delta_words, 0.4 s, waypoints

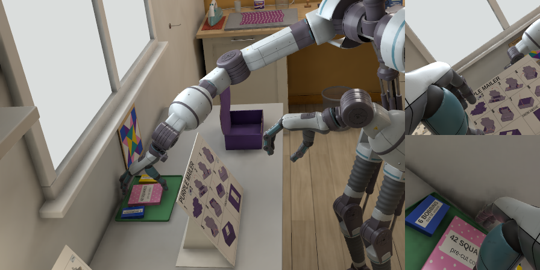R -352 1086 1568, 1 100 -1, -100 1 3, 119, tips 21 -23 147, 30 140 148, 6 140 149. L 153 754 1219, -41 91 10, 88 42 -21, 50, tips 21 -23 153, 30 -93 154, 6 -93 154. Base. Camera 1941, -6 48 87, 99 11 0

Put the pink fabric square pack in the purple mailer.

R right 7 down 17 tipaway 0t500500500i500500500m500500500 L up 1 open 1t500500501i500500500 B500500500
